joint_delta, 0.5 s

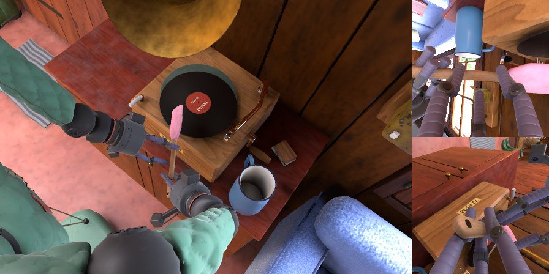R joints 34 19 46 83 39 50 -93, 446 -217 233, 12 76 -64, -50 60 62, 14. L joints -23 11 84 68 -19 -25 21, 490 -169 256, 54 -62 -57, 43 79 -45, 48. Torso joints 429. Camera 257 -434 1071, 37 24 -90, 68 -73 8

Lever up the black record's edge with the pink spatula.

R552599447425453632575487 L527476485583532394656500
